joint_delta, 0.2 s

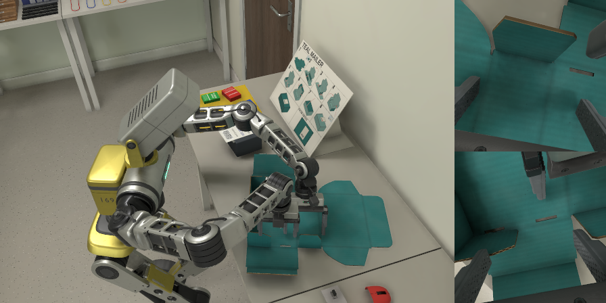R joints 115 29 -111 93 -68 82 -33, 463 -120 81, -1 0 -100, 100 1 -1, 94. L joints 99 6 -108 58 -54 61 -46, 548 -65 24, 1 -45 -89, -100 -2 0, 110. Torso joints 262. Base. Camera 460 -965 1187, -12 73 -67, 99 10 -6

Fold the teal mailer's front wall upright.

R497502496508492492504501 L530610497630520462497470 T501 B500500500
